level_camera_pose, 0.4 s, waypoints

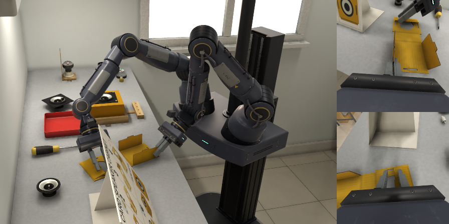R -196 825 1128, 41 70 -58, -86 8 -51, 28. L -10 829 1230, -63 63 -45, -58 0 82, 2. Base. Camera 854, 2 47 88, 100 -5 0
R451706532541570442414508449028 L498707557437563455442500582002 B500500500

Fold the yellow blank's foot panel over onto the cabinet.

R446701528541570442414508449028 L498707557437563455442500582000
